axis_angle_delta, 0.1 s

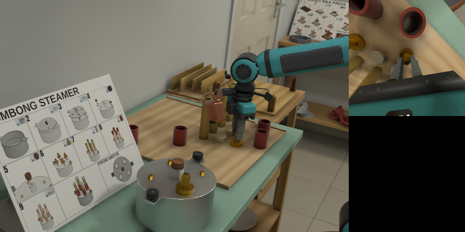R 486 96 868, 0 0 -100, -77 63 0, 20. Camera -23 1442 1514, 45 -81 -39, -86 -51 7

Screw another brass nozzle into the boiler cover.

position: 0.1 1.6 2.9; rotation: 0.00 0.01 1.00 5.9; gripper: 0.0
